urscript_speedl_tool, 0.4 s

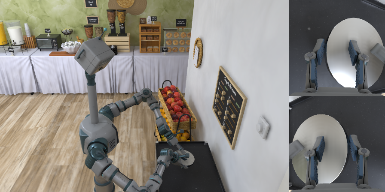R 287 1201 1145, 66 70 30, -1 40 -92, 48. L 286 1201 1269, 65 70 -29, 1 -39 -92, 48. Base. Camera 1384, 0 50 87, 100 0 0

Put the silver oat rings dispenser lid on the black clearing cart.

speedl(in_tool([-0.052, 0.061, 0.141, -0.01, -0.01, 0.00]), a=5) # right
rq_move(141) # right
speedl(in_tool([-0.049, -0.059, 0.144, 0.00, 0.00, 0.00]), a=5) # left
rq_move(141) # left
set_base([0.000, 0.000, 0.000])
